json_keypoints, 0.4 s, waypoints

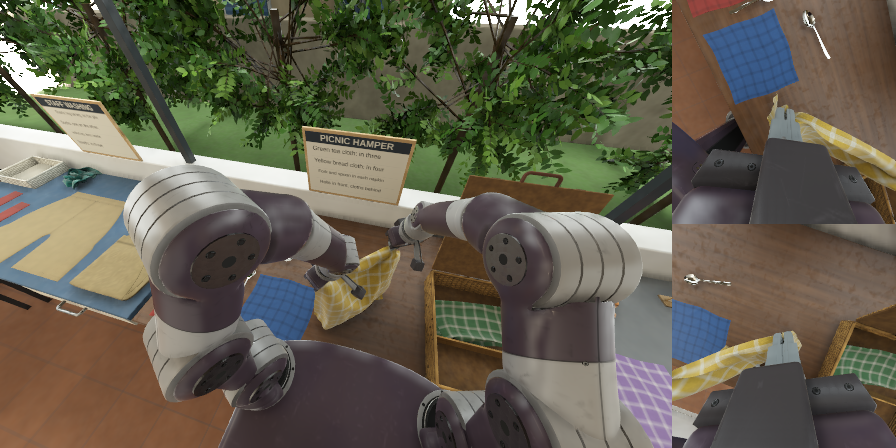R 468 -45 319, 32 20 -93, 49 -87 -1, 3. L 299 146 316, 20 32 -93, 85 -52 0, 2. Base. Head 15 48. Camera 17 21 882, 64 17 -74, 26 -97 0
{"right": {"points": [429.3, -69.0, 430.2, 462.1, -35.5, 319.2, 473.4, -55.4, 318.9]}, "left": {"points": [275.0, 108.2, 427.3, 308.4, 140.6, 316.2, 289.7, 152.2, 316.1]}, "base": [0.0, 0.0, 0.000], "head": [0.262, 0.839]}

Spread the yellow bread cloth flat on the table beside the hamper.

{"right": {"points": [474.4, -85.2, 422.5, 508.0, -51.4, 311.6, 520.5, -74.0, 311.5]}, "left": {"points": [320.5, 91.0, 421.3, 353.4, 123.6, 310.2, 336.4, 134.2, 310.0]}}
